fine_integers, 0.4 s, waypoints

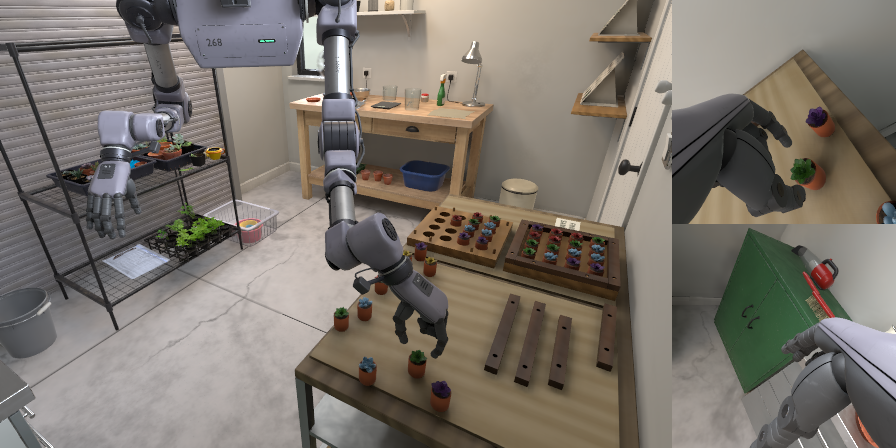R 259 -290 214, 0 0 -100, 100 0 0, 96, tips 15 -12 123, 26 105 124, 5 106 125, -16 106 122, -40 102 103. L 568 340 82, 0 -1 -100, -50 -87 1, 29, tips 14 -16 124, 23 -76 126, 5 -43 74, -11 -40 66, -27 -38 59. Base. Camera 1100 166 622, -88 4 -46, 5 100 -2
25936,-29015,21435,22197,22200,-75,9600,1502,-1205,12306,2592,10543,12444,500,10634,12532,-1610,10619,12174,-3972,10203,10318,56793,33990,8247,30309,-8056,-14,2880,1439,-1609,12398,2313,-7634,12578,500,-4343,7384,-1131,-4009,6590,-2709,-3782,5927,0,0,0

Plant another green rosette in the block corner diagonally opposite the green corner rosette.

25926,-29019,21436,22198,22202,-76,9600,1499,-1201,12307,2591,10539,12445,500,10631,12533,-1610,10615,12175,-3972,10200,10320,56694,34041,4663,30333,-8210,141,1402,1496,-2869,12468,2194,-6832,12579,500,-4344,7395,-1152,-3961,6627,-2737,-3764,5864,-3,4,0
